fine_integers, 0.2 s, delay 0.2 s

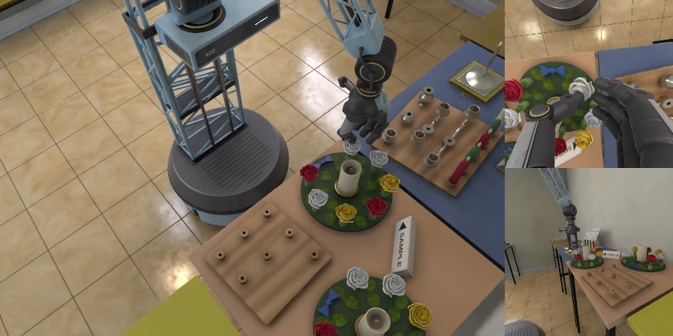R 636 105 919, 1 0 -100, 18 98 0, 15, tips 0 -20 176, 30 18 178, 0 18 178, -30 18 178. Camera 999 -500 1825, -45 29 -84, 65 76 -9
63553,10503,91938,2869,31217,-7,1513,0,-2015,17555,3034,1843,17817,0,1828,17804,-3034,1816,17807

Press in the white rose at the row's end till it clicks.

63435,10074,90198,2886,31271,-44,1593,0,-2097,17656,3034,1864,17828,0,1839,17857,-3034,1832,17843
